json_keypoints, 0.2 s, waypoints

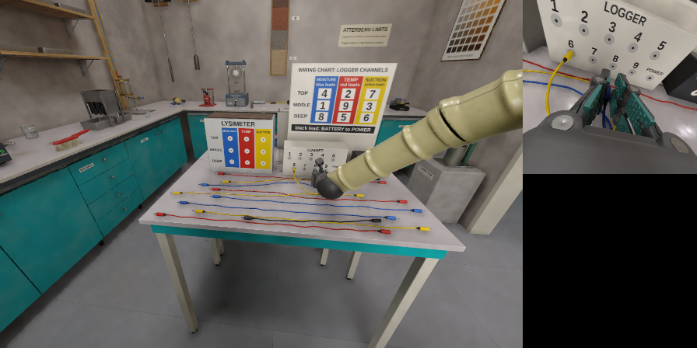R 916 -156 911, 94 -1 -34, 0 -100 1, 11. Base. Camera 141 9 1319, 88 9 -47, 10 -99 0
{"arm": {"points": [802.8, -155.3, 952.0, 915.6, -140.2, 910.8, 915.5, -171.6, 911.1]}, "base": [0.0, 0.0, 0.000]}

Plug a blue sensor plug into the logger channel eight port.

{"arm": {"points": [824.3, -157.4, 953.7, 937.1, -148.1, 912.5, 937.0, -168.1, 912.7]}}
